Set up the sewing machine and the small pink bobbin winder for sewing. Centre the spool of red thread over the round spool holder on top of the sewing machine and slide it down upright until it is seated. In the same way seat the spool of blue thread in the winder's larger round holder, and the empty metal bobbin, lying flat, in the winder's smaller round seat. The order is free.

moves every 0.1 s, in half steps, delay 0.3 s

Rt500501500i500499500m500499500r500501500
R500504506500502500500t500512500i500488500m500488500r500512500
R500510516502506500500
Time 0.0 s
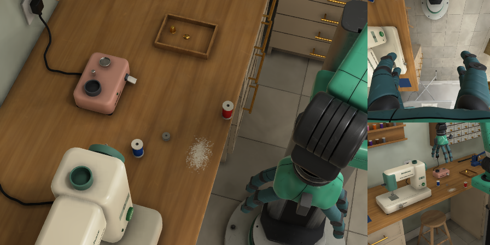C559 R545703335500600500596500471126t518426647i518574647m482574647r482426647e588638398

R497524536506516499500t500510499i500489499m500489499r500511499
R496538557509526496500t500507499i500490499m500490499r500510499
R492550576511534495500t500506500i500489500m500489500r500511500
R491558589511538495500t500506500i500488500m500488500r500512500
R492562593513540493500t500506500i500488500m500488500r500512500
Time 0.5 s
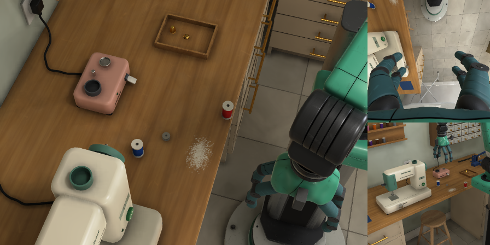C559 R545706340501600502593500464105t518439647i518560647m482560647r482440647e588638399

R491564595513542493500t500507500i500488500m500488500r500512500
R491564595512542491500t500508500i500488500m500488500r500512500
R491562595512540491500t500509500i500488500m500488500r500512500
R490562593512540489500t500509500i500495500m500495500r500505500
R488562594512540489500t500509500i500495500m500495500r500505500
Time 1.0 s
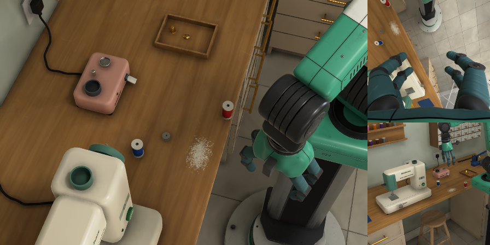C559 R543720362509599510577500436077t518449646i518543647m482543647r482457647e590637405

R486564592510542489500t500512500i500497500m500497500r500503500
R487564594509542487500t500503500i500492499m500492499r500508499
R487564594507540488500t500512498i500478495m500478495r500522495
R487562594507540488500t500504499i500494499m500494499r500506499
R487564594507540488500t500515498i500487497m500487497r500513497
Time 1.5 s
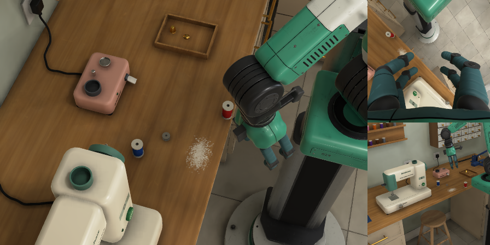C559 R541736385523597513550499414052t518465647i518533647m482533647r482467647e586637407

R487564596505542486500t500498501i500512502m500512502r500488502
R485564597505542486500i500511502m500511502r500489502
R483564597503540487500
R483564597503540487500
R485564595500540485500
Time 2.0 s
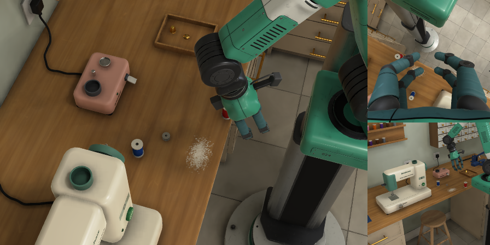C559 R539751408538592506518499402034t518473646i518523645m482523645r482477645e571640410

R485564597500540485500
R485564597499540486500
R485568595499540488500
R486572590499538488500
R487574573498530490500
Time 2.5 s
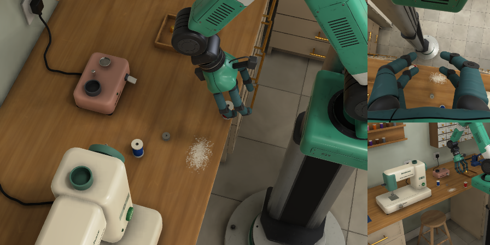C559 R535766431548587491483499401046t518469646i518531646m482531646r482469646e551650425

R491576556498522492500
R494566534499514496500
R498550515
R499530504
R500518498
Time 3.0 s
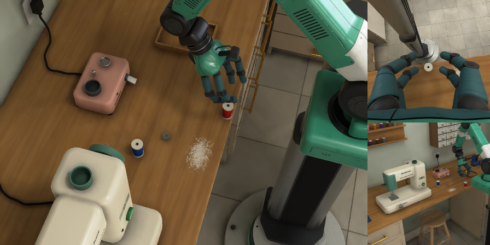C559 R533784448552582476458500409046t518469646i518531646m482531646r482469646e536666446

R500510500
hold
R500502500
hold
hold
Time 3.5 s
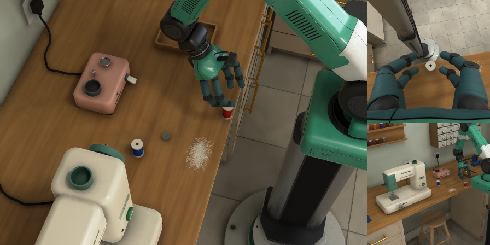C559 R532790450552582475456500410046t518469646i518531646m482531646r482469646e532672449

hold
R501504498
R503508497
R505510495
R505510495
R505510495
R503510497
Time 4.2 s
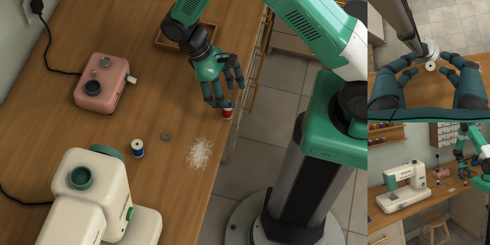C559 R533791449552582475456500410046t518469646i518531646m482531646r482469646e532673449

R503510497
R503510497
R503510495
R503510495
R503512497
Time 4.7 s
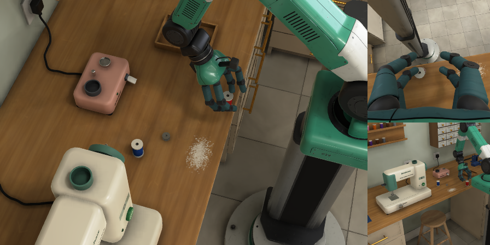C559 R534794448552582475456500410046t518469646i518531646m482531646r482469646e531674450

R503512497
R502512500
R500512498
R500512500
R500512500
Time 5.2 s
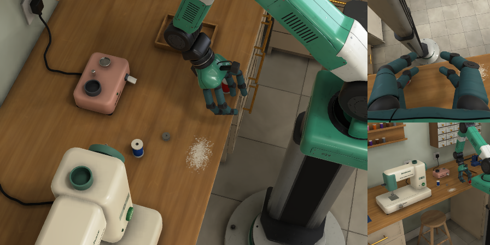C559 R534796447552582475456500410046t518469646i518531646m482531646r482469646e529676450

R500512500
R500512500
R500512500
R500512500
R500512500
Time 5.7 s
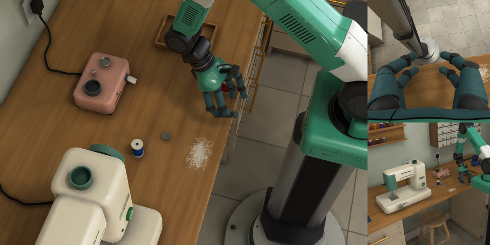C559 R534799447552582475456500410046t518469646i518531646m482531646r482469646e528678450

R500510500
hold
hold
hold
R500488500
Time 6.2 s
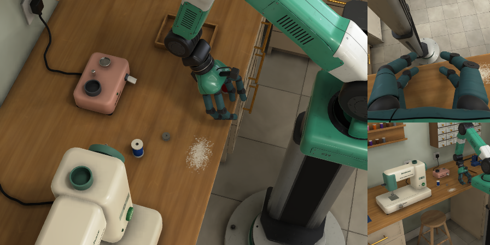C559 R534802447552582475456500410046t518469646i518531646m482531646r482469646e527680451

R500474502500498500500
R502452516500490500500
R502438534500478500500
R503444561500464500500
R505464577500452500500
R506486581500448498500
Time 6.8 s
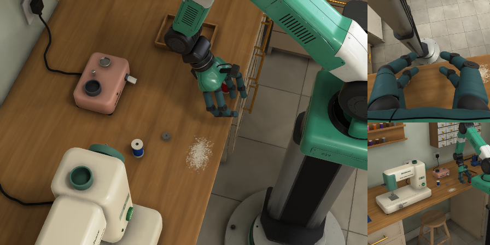C559 R535798448552582476458500409046t518469646i518531646m482531646r482469646e529677450

R504500573501452498500
R502512551502466500500
R501518529500480500500
R502516510
R501512504
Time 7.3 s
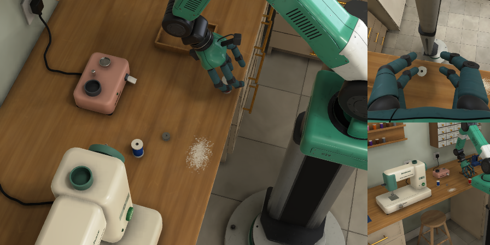C559 R536790465557582495493500400046t518469646i518531646m482531646r482469646e533672451

R500506500
R500504500
hold
hold
hold
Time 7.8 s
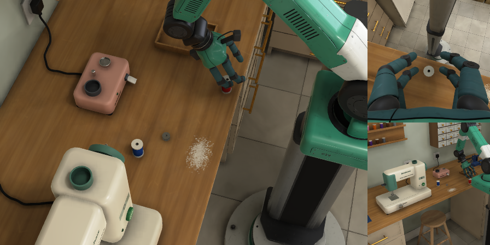C559 R536793469558582500502499400046t518469646i518531646m482531646r482469646e531675452

R500502498
R500506498502500500500
R498510500
R498512500
R498512500
R500512500
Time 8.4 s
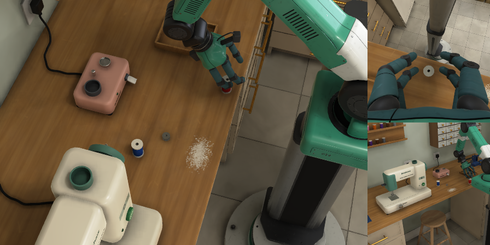C559 R536794469558582501502500400046t518469646i518531646m482531646r482469646e531675452

R498512500
R498512500
R498512500
R498512500
R498512500
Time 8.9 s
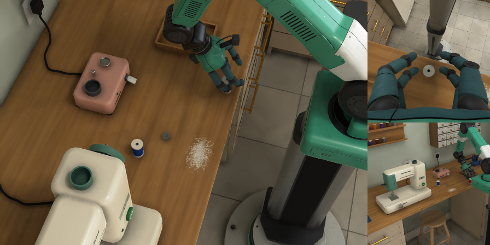C559 R536797469558582501502500400046t518469646i518531646m482531646r482469646e529677453

R498510500
R500512500
R500512500
R500512500
R498510500
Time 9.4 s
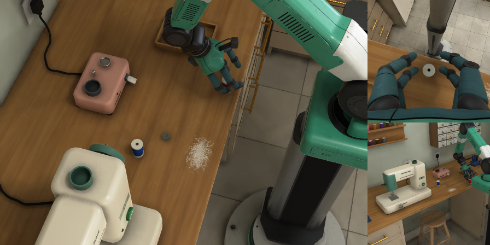C559 R535799469558582501502500400046t518469646i518531646m482531646r482469646e528680454

R498508500
hold
R500502500
hold
hold
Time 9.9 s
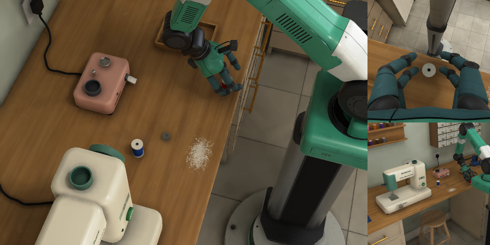C559 R535802469558582501502500400046t518469646i518531646m482531646r482469646e527682454

Rt500511500i500489500m500489500r500511500
Rt500503500i500496500m500496500r500504500
Rt500503500i500497500m500497500r500503500
Rt500504500i500495500m500495500r500505500
Rt500505499i500494499m500494499r500506499
Rt500504500i500496500m500496500r500504500
Rt500503499i500496499m500496499r500504499
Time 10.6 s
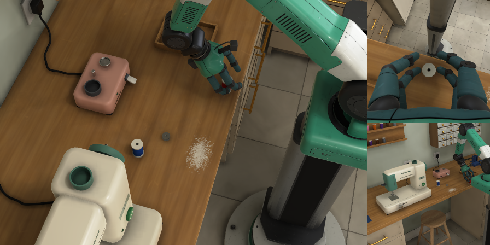C559 R535802469558582501502500400036t518474646i518526646m482526646r482474646e527682454

Rt500507498i500491497m500490497r500510497
Rt500510497i500485495m500484495r500516495
Rm500485495r500515495
Rt500495502i500507503m500500501r500500501
Rt500492503r500499501
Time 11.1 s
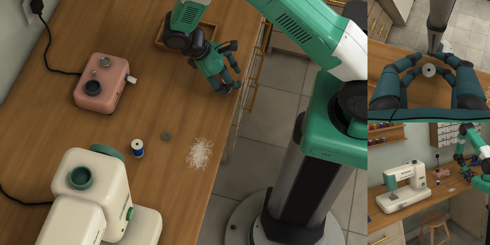C559 R535802469558582501502500400025t518480646i518520646m482521646r482479646e527682454

Rm500500501
hold
Rr500501500
R500498500
R500488500
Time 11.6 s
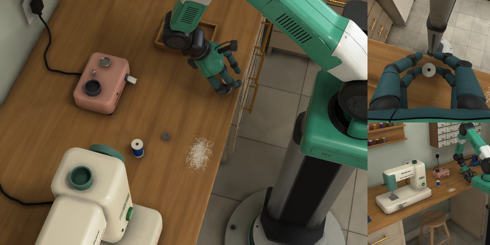C559 R535802469558582501502500400021t518481646i518518646m482522647r482478647e527682454

R500472498498500500500m500498499r500502500
R491446490498506500500
R483426480500516500500
R467416459500530500500m500498499r500503499
R454416441500542500500
R443422430500550500500
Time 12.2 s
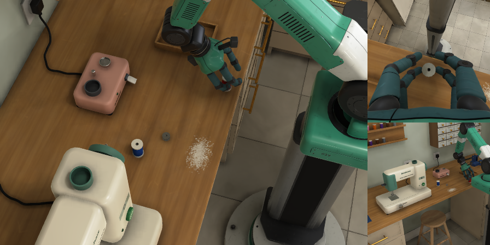C559 R535799469557582501501500400025t518480646i518520646m482522647r482478647e529678453

R439428422500554498500
R439434421498556499500m500497499r500503499
R437434421498558500500
R437434421498558500500
R434434420498558500500m500497500
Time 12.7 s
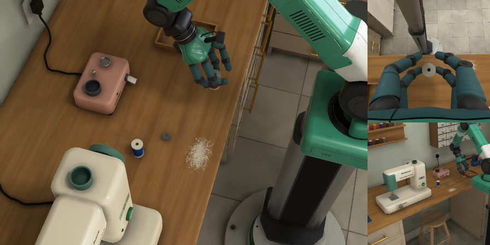C559 R523778454554582482467501406025t518480646i518520647m482522647r482479647e534668446

R434436420498558500500
R435434422498558500500m500496500r500503499
R435432422500558500500m500496499
R437434421498558499500
R437436421498558500500
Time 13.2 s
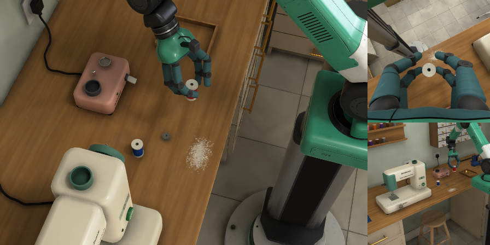C559 R509763436541582460431500428025t518480646i518520647m482522647r482479647e537663440

R435434422498558500500m500496499
R435432422500558500500
R435432422500558500500r500504499
R435434422498558500500
R437434423498556500500
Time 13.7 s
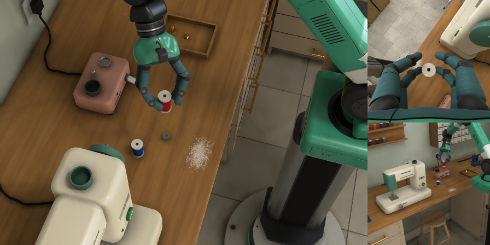C559 R492747417518582445405500468025t518480646i518520647m482521647r482479647e544656432

R435434423498558500500
R436434425500556502500m500496498
R441440430500552502500
R452448440498544500500
R467466459498532500500m500496499r500505498
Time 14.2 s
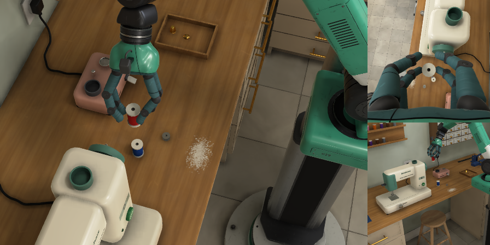C559 R474729396489582443402500520025t518480646i518520647m482521647r482479647e551650422

R478478477498520500500
R489488488500510500500
R494494493500506500500
R497498497
Rm500495499r500504499
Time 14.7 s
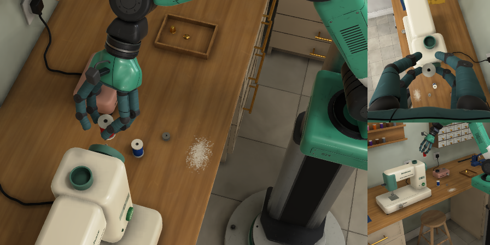C559 R463718384471582450414500550025t518480646i518520647m482521646r482479646e554647416

hold
R500500500
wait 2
R493500487r500504500
R485502473
R470504448m500495499
R458506430m500495499r500505499
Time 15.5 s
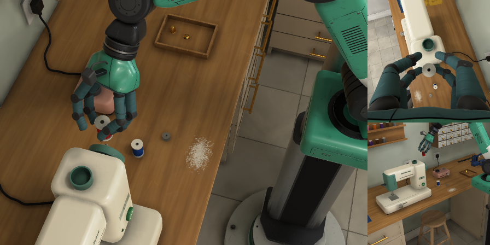C559 R462717383470581451415500553025t518480646i518520647m482521647r482479646e554647415

R453510421
R457516428
R473524451
R485526475
R496520493r500506498
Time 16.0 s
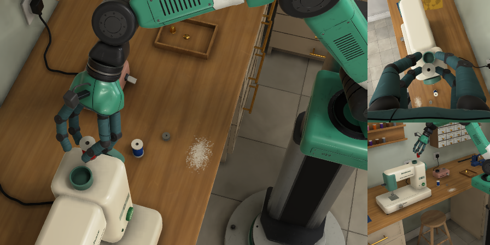C559 R455719371470582451415500553025t518480646i518520647m482521647r482479647e547652410

hold
hold
hold
hold
R500504502
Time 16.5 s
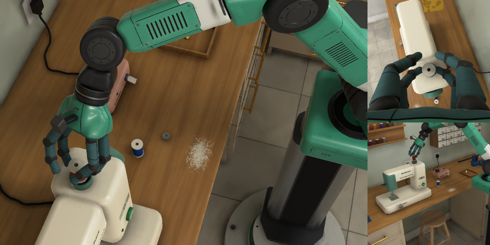C559 R451723364470582451415500553025t518480646i518520647m482521647r482479647e542655406

R500508502
R500512502
R500512500m500494498
R500512500
R500512500r500505498
R500510500
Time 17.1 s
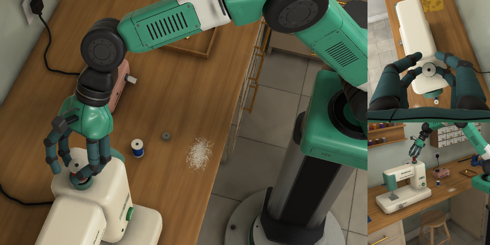C559 R451724364469581451415500553025t518480646i518520647m482521647r482479647e542655406

R500508500
R500506500r500506498
R500506500
R500506500
R500506500
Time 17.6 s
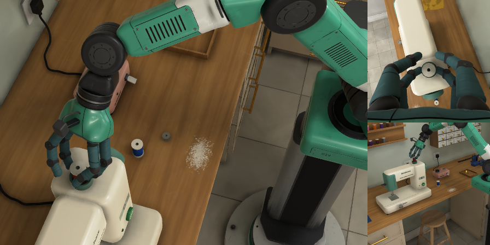C559 R451727364470582451415500553025t518480646i518520647m482521647r482479646e542656406

R500504500
R500504500m500495498
hold
hold
R500500500
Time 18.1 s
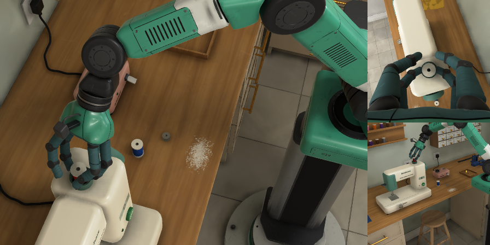C559 R451728364470581451415500553025t518480646i518520647m482521647r482479646e541656406

hold
hold
Rm500494499r500505499
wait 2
Rt500491500i500509500m500503499r500496500
Rm500505499r500494500
Rm500507499r500493500
Rm500506500r500494500
Rt500499500m500505501
hold
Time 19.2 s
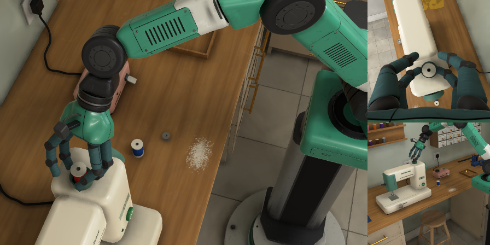C559 R451729364470582451415500553040t518472647i518527647m482524646r482476646e541656406

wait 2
R500486500t500498500i500502500m500502500r500498500
R501472504
R510454522502500500500r500498500
R518452547504500499500
R529478575504500499500
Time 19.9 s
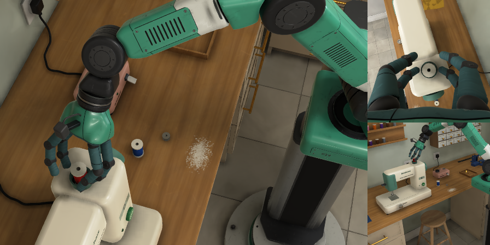C559 R451729364470582451415500553043t518470646i518529647m482530647r482471646e542656406

R536516594503500497500
R538544604505500497500
R538554604505500497500
R537558600505500497500
R537560596505502497500
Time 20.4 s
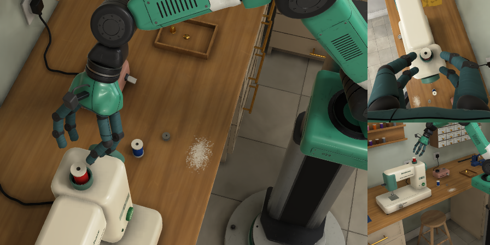C559 R456722377470583453415500553046t518469646i518531647m482531646r482469646e548651412

R533568591
R531574583503500497500
R528584571503500497500
R524592562503500497500
R518598549503500497500
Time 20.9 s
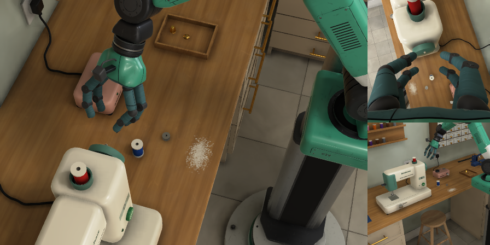C559 R465736401472585456415500553046t518469646i518531647m482531646r482469646e550650421

R514600538
R508602525
R506600517502500500500
R504600507
R501600504
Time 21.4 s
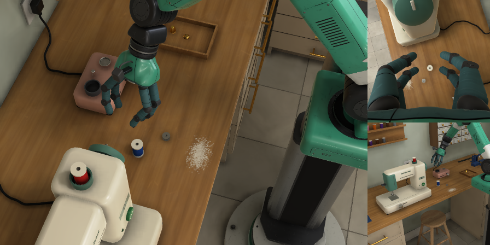C559 R471758415474586457415500553046t518469646i518531647m482531646r482469646e543655429

R500598500
R500590502
R502568500
R500546500
R500524500
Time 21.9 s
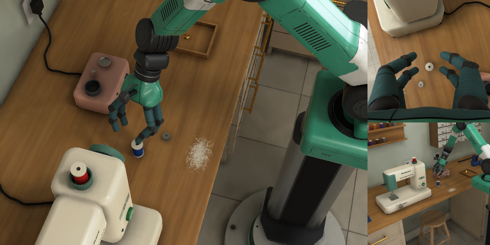C559 R471783417474587458415500553046t518469646i518531647m482531646r482469646e531667433

R500514500
R498506500
hold
hold
hold
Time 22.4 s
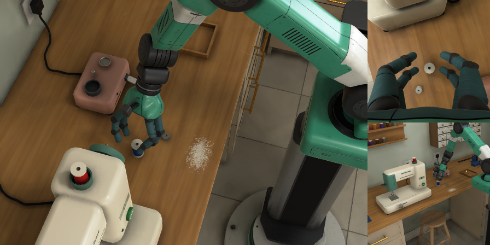C559 R472793417474587458415500553046t518469646i518531647m482531646r482469646e525674435

R500502500
R500506500
R500510500
R500512500
R500514500
R500514500
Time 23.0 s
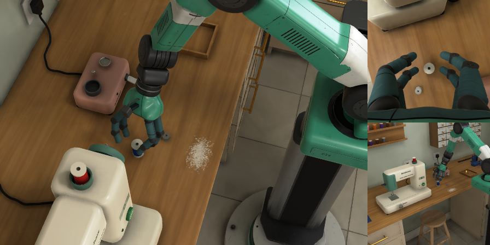C559 R471795417474587458415500553046t518469646i518531647m482531646r482469646e525675435

R500512498
R500512498
R500512498
R498514500
R498514500
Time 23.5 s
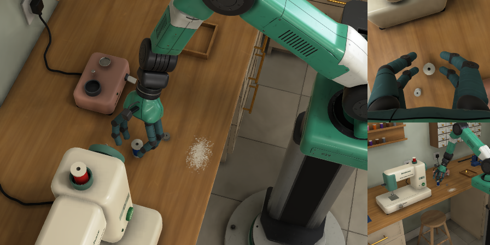C559 R471798417474587458415500553046t518469646i518531647m482531646r482469646e523677435

R500514500
R500512500
R500512500
hold
R500506500
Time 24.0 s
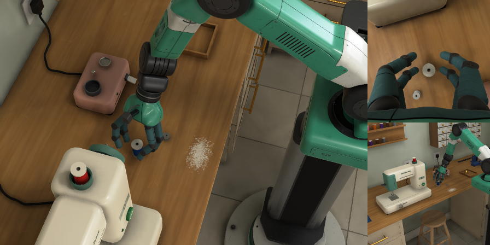C559 R471801417474587458415500553046t518469646i518531647m482531646r482469646e521679435

hold
hold
hold
Rt500506500i500494500m500494500r500505500
Rt500501500i500498500m500498500r500502500
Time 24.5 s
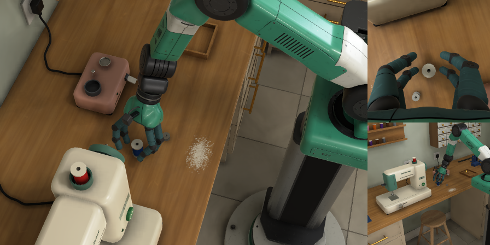C559 R471803417474587458415500553046t518469646i518531647m482531646r482469646e520681435

Rt500505499i500492499m500492499r500508499
Rt500505500i500495500m500495500r500504500
Rt500504500r500504500
Rt500504501i500496501m500496501r500504501
Rt500504500i500497500m500497500
Rt500503499i500495499m500495499r500504499
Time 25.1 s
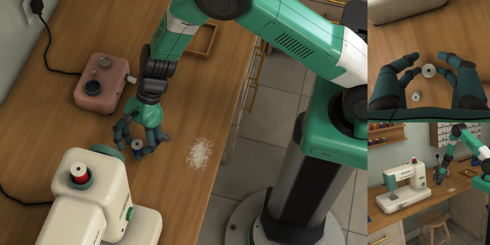C559 R471803417474587458415500553033t518475646i518524646m482524646r482475646e520681435

Rt500508497i500488496m500488496r500511496
Rt500510497i500485495m500484495r500515495
Rt500508498i500489496m500486495
Rt500495503i500508503m500501501r500500501
Rt500492503i500512504
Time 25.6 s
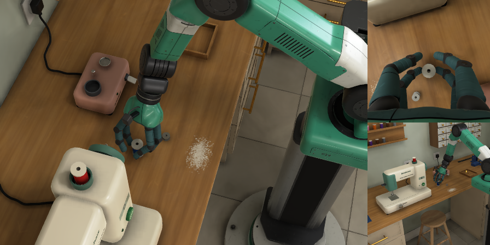C559 R471803417474587458415500553016t518482645i518515645m482520646r482479646e520681435

Rr500501501
R500496500r500502500
R500484500
R499468504500502500500r500503499
R494444518500508500500
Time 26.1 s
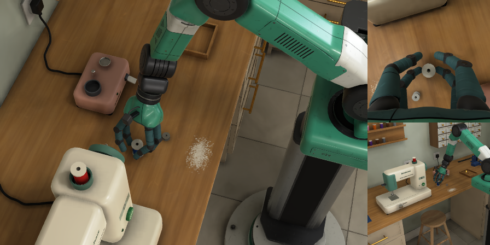C559 R471803417474587458415500553023t518480647i518519646m482522647r482478647e520681435

R487430540500516502500
R479432571500526500500m500498499r500503499
R474444595500532500500
R470456609500538500500
R468464611500538500500m500497499
